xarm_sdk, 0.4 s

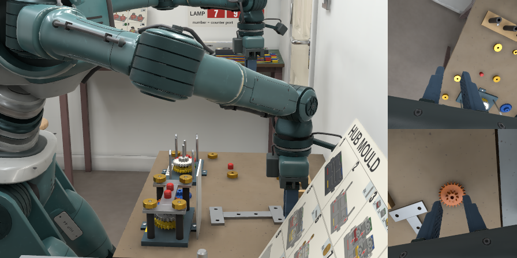R 483 -274 49, 0 0 -100, -16 -99 0, 34. L 490 226 191, 1 0 -100, 2 -100 0, 28. Base. Camera 248 -1188 485, 6 96 -28, 100 -7 -1
right.set_servo_cartesian([482.8, -274.2, 48.6, 180.0, -0.2, -9.5])
right.set_gripper_position(261)
left.set_servo_cartesian([490.4, 226.1, 191.1, 179.9, -0.4, 1.2])
left.set_gripper_position(214)
base.move(0.0, 0.0, 0.0)

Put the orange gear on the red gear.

right.set_servo_cartesian([482.5, -273.5, 21.7, 179.9, -0.2, -10.2])
left.set_servo_cartesian([490.3, 226.1, 191.3, 179.9, -0.4, 1.2])
base.move(-0.2, 0.1, 0.0)
